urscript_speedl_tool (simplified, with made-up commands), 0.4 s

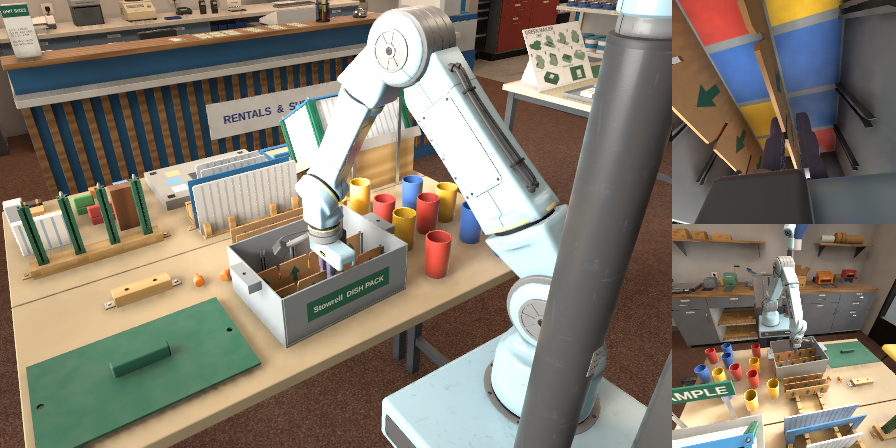R -37 596 840, 0 100 1, 58 1 -82, 13. Base. Camera 661, -1 50 87, 100 3 0

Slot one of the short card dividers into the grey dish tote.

speedl(in_tool([0.000, -0.010, -0.139, 0.00, 0.00, 0.00]), a=5)
rq_move(209)
set_base([0.000, 0.000, 0.000])
